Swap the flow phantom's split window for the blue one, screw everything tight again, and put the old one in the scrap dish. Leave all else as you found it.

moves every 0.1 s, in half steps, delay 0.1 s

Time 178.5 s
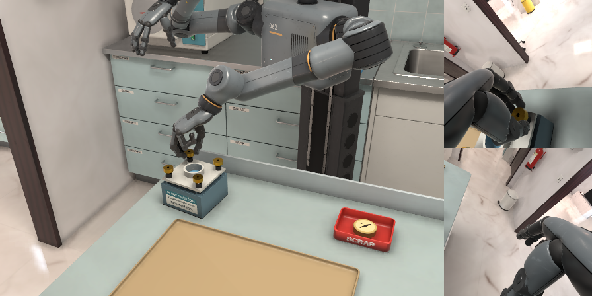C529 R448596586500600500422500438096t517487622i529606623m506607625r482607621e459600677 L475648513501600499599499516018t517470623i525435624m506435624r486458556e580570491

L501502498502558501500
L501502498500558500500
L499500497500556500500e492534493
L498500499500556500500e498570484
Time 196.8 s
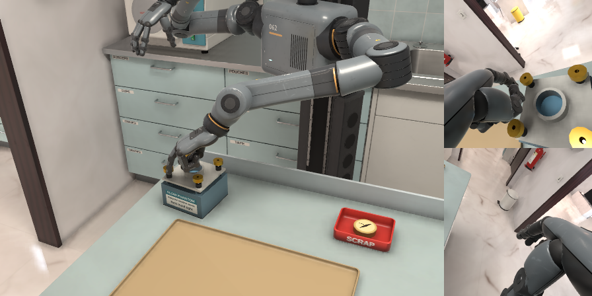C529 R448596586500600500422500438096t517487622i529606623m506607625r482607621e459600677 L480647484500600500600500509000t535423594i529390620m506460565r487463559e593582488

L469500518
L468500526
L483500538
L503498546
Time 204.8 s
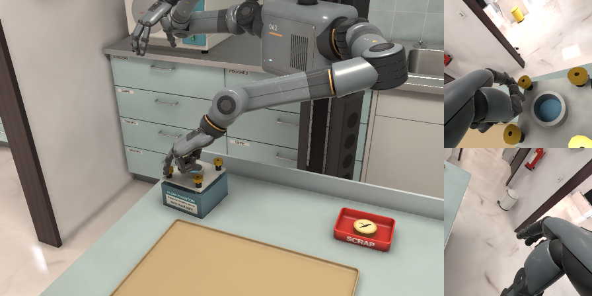C529 R448597586500600500422500438096t517487622i529606623m506607625r482607621e459600677 L478648485500600500600500509000t535423594i530390621m506460565r487463559e590583488

hold
hold
hold
hold
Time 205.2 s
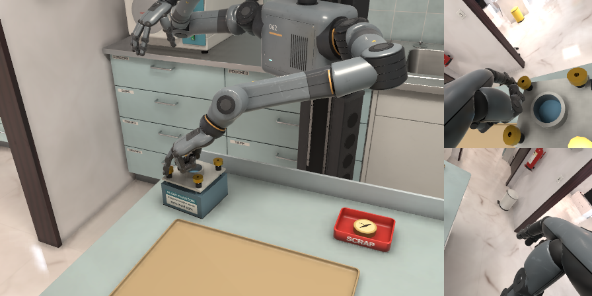C529 R448596586500600500422500438096t517487622i529606623m506607625r482607621e459600677 L478648485500600500600500509000t535423594i530390621m506460565r487463559e590583488

L486500514e485498500
L474498526e471500502
L483498538e482498502
L499498547
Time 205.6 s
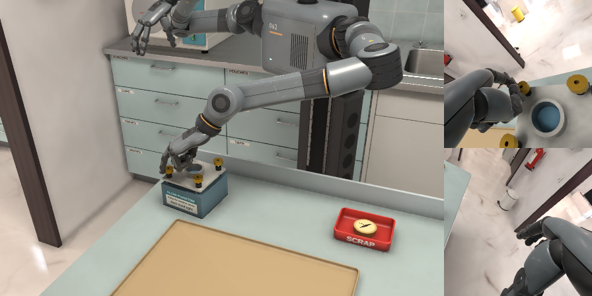C529 R448597586500600500422500438096t517487622i529606623m506607625r482607621e459599677 L475648488500600500599500510000t535423594i530390620m506460565r487463559e587582489

L521498539
L539498522
L545500496
L536502475i500502501
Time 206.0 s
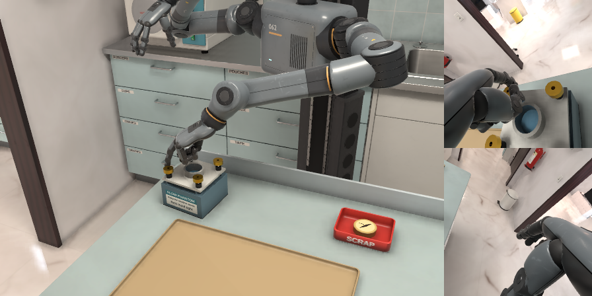C529 R448596587500600500422500438096t517487622i529606623m506607625r482607621e459600677 L479648495500600500600500509000t535423594i530389620m506460565r487463559e590582488

L518502460i500503501
L499502448i500503501
L476502456i500499500
L461502478
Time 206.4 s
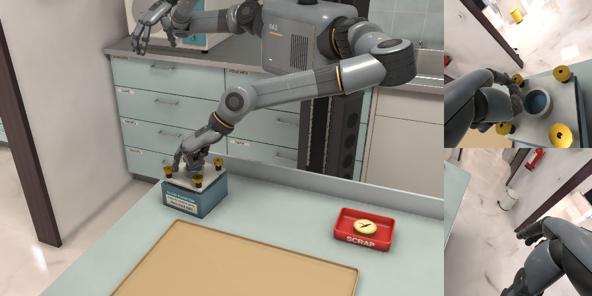C529 R448596586500600500422500438096t517487622i529606623m506607625r482607621e459600677 L482648487500600500600500509000t535423594i529394622m506460565r487463559e593581489

L457498505i500497499
L464496525i500498499
L480496539
R500498504 L498496549i500497499
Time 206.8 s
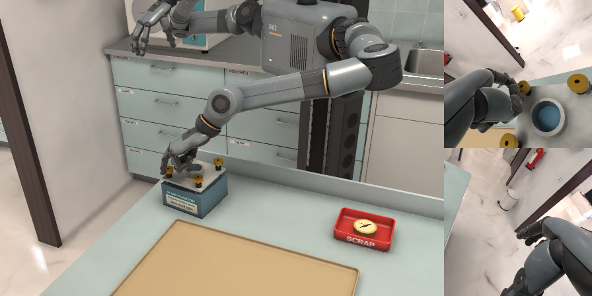C529 R448597586500600500422500437096t517487622i529606623m506607625r482607621e459600677 L475649488500600500599500510000t535423594i529390621m506460565r487463559e588583489

L522498541e515490500
L539500522
R503500497 L543500495i500502501
L537502476
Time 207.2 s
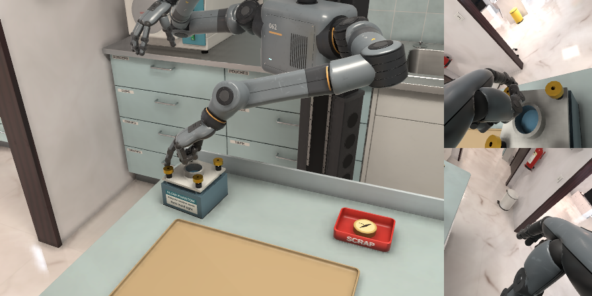C529 R447596587500600500422500438096t517487622i529606623m506607625r482607621e460599677 L479648495500600500600500509000t535423594i530388620m506460565r487463559e590582488

L519500458i500502501
L499502448
L478504453i500499499
L464502473
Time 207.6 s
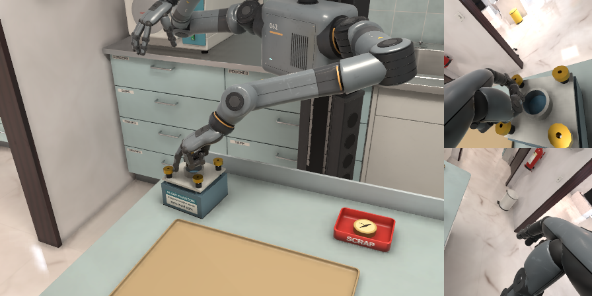C529 R448596587500600500422499438096t517487622i529606623m506607625r482607621e459600677 L483648488499600500600500508000t535423594i529393622m506460565r487463559e595581489

L471500493i500497499
L488498502i500498499
hold
hold
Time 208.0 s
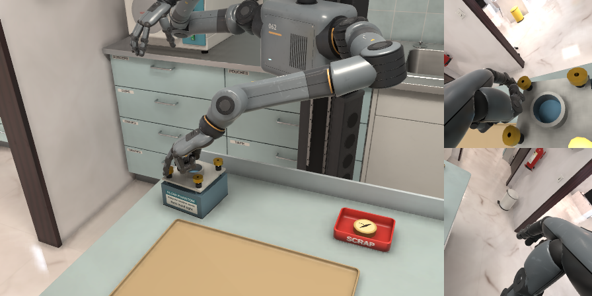C529 R448597587500600500422500438096t517487622i529606623m506607625r482607621e459600677 L478648486500600500600500509000t535423594i529391621m506460565r487463559e590582488

Li500499500
hold
hold
L499498502
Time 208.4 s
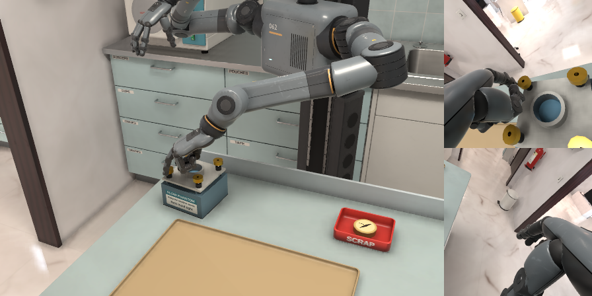C529 R448597586500600500422500438096t517487622i529606623m506607625r482607621e459600677 L478648485500600500600500509000t535423594i530390620m506460565r487463559e590582488

hold
hold
hold
Li500501500
L493498508
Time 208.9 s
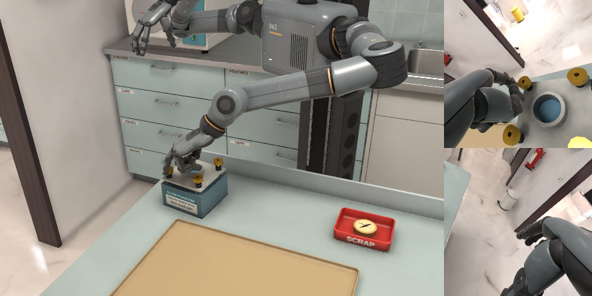C529 R448597586500600500422500438096t517487622i529606623m506607625r482607621e459600677 L478648486500600500600500510000t535423594i530390621m506460565r487463559e590582488

L479500520
L476500533i500499500
L491500544
L513498544
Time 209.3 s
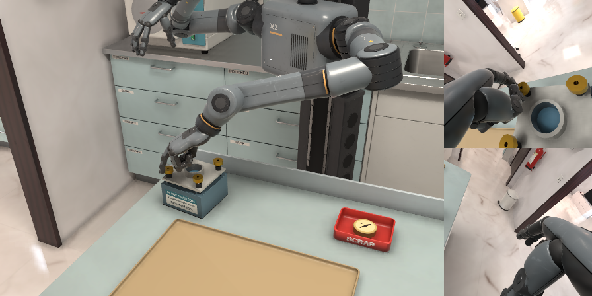C529 R448597586500600500422500438096t517487622i529606623m506607625r482607621e459600677 L475648489500600500599500510000t535423594i530390620m506460565r487463559e587583489

L534498529
L541500505
L539502483e534486501
L525502469
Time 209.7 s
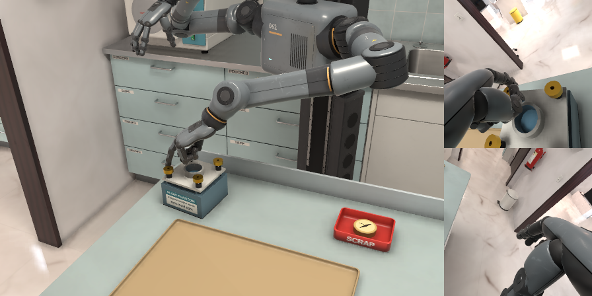C529 R448596587500600500422500438096t517487622i529606623m506607625r482607621e459600677 L480648495500600500600500509000t535423594i530389621m506460565r487463559e592582488

L508502454
L495500448
L484494459i500498499
L485484473i500497499
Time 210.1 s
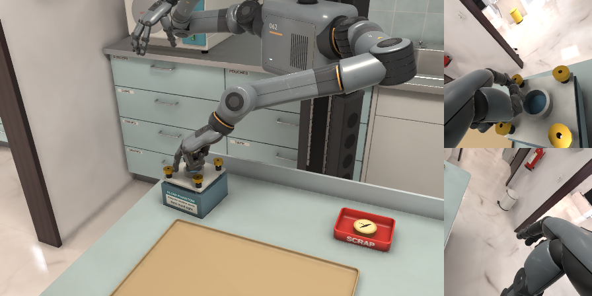C529 R448596587500600500422500438096t517487622i529606623m506607625r482607621e459600677 L483648488500600500600500509000t535423594i529393622m506460565r487463559e594581489

L497472481
L518470477
L546484466
L559498461
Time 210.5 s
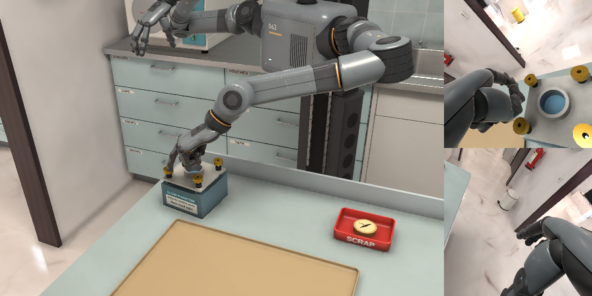C529 R447597587500600500422500438096t517487622i529606623m506607625r482607621e459600677 L482643482500600500600500509000t535423594i530390621m506460565r487463559e595579489

L559504461
L549502468
L538502474
L526500484
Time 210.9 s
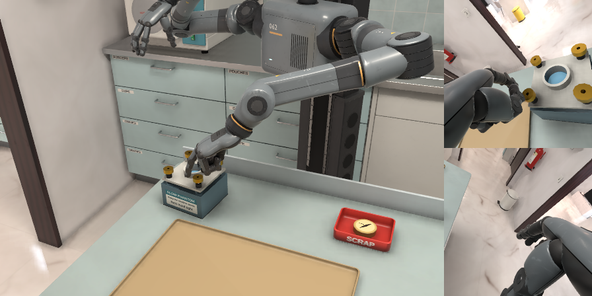C529 R448597586500600500422500438096t517487622i529606623m506607625r482607621e459600677 L495643474500600500600500509000t535423594i530390621m506460565r487463559e605577490

L512500492
hold
hold
hold
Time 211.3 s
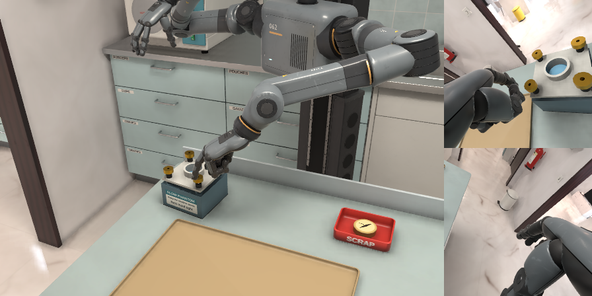C529 R448597586500600500422500438096t517487622i529606623m506607625r482607621e459600677 L498643472500600500600500509000t535423594i530390621m506460565r487463559e607576490

L507510498e504496501
L513518499e506494502
L516518502
L512514507
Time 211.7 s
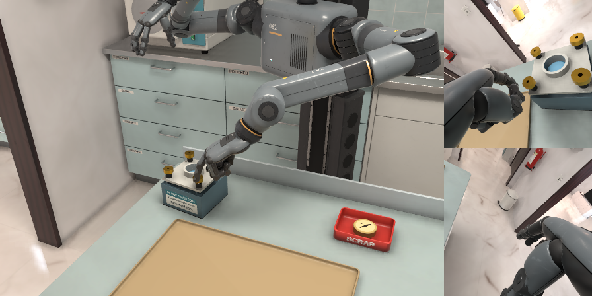C529 R448597586500600500422500438096t517487622i529606623m506607625r482607621e459600677 L499645472500600500600500509000t535423594i530390621m506460565r487463559e608576491

L496510509
L479502509
L470500516
L468500526
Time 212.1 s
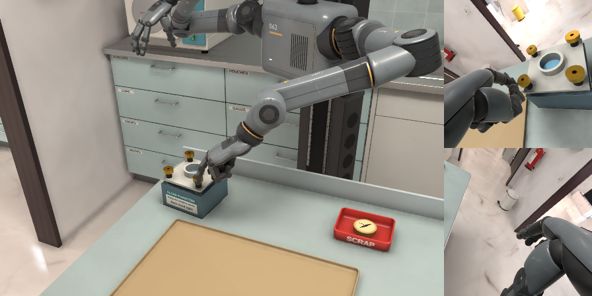C529 R448596586500600500422500438096t517487622i529606623m506607625r482607621e459600677 L499648473500600500600500509000t535423594i530390621m506460565r487463559e607576490

L483500538
L501498546
L525498536
L539500520
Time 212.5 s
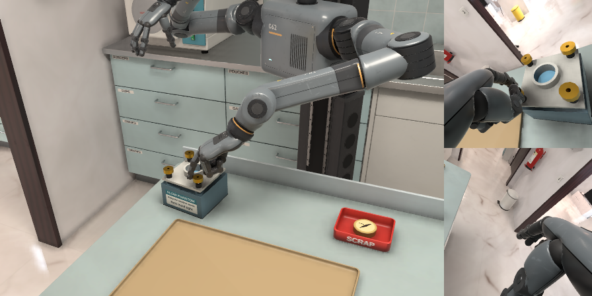C529 R447597586500600500422500438096t517487622i529606623m506607625r482607621e459600677 L495647482500600500600500509000t535423594i530389621m506460565r487463559e607577490

L541500495
L536502475i500501500
L518502460
L499500448i500502501
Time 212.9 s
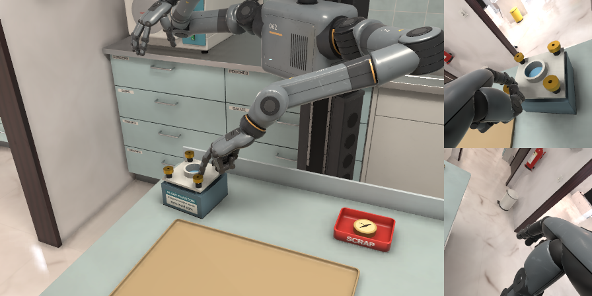C529 R448596587500600500422500438096t517487622i529606623m506607625r482607621e459600677 L502647482500600500600500508000t535423594i530388620m506460565r487463559e612575492

L476500456i500499499
L460502476i500497499
L454500501
L460498525
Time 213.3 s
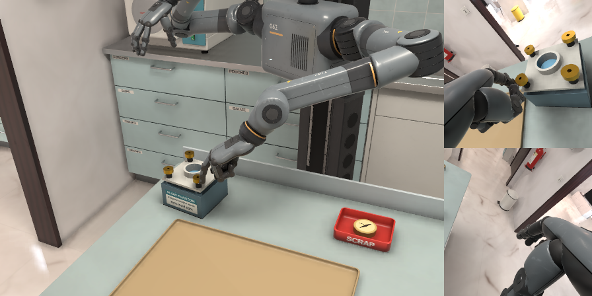C529 R448596586500600500422500437096t517487622i529606623m506607625r482607621e459600677 L500648474500600501600500509000t535423594i529393621m506460565r487463559e609577491

R500498506 L479496541i500496499
L500498548i500497499
L522498537
R503500499 L538500519e535482510
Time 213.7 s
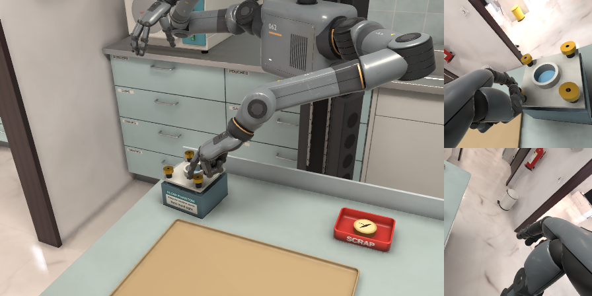C529 R447596587500600500422500438096t517487622i529606623m506607625r482607621e460600677 L495648482500600500600500510000t535423594i530388620m506460565r487463559e607578490

L541500495i500501500
L535500477
L518502460i500503501
L502502447i499505502
